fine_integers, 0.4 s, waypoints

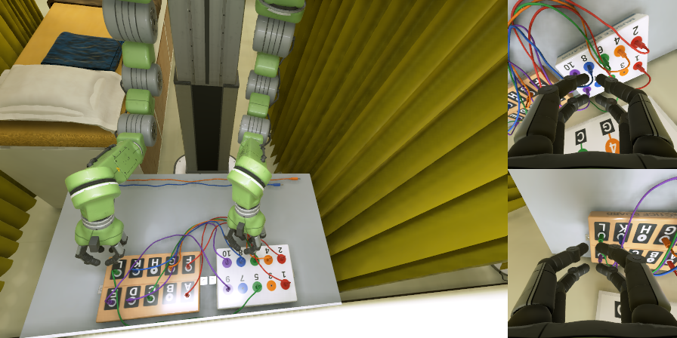R 632 -260 153, 30 -18 -94, 2 98 -18, 10, tips 18 -13 147, 18 13 147, -18 13 146, -18 -12 146. L 629 104 174, 31 6 -95, 43 88 20, 9, tips 18 12 147, 18 -13 146, -18 -13 147, -18 13 147. Base. Camera 795 4 851, -51 19 -84, 10 98 16
63231,-25954,15305,-116,28277,-2640,977,1841,-1269,14656,1842,1308,14684,-1842,1301,14647,-1842,-1239,14642,62898,10434,17418,6707,27590,1903,883,1840,1233,14659,1842,-1251,14636,-1842,-1254,14653,-1842,1252,14655,0,0,0

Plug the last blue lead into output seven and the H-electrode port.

56196,-29094,15513,-5482,30055,-5440,980,1842,-1288,14699,1842,1272,14672,-1842,1201,14647,-1842,-1227,14646,56072,14558,17318,11291,28183,5463,851,1840,1241,14659,1842,-1260,14633,-1842,-1324,14638,-1842,1214,14658,11,-2,0
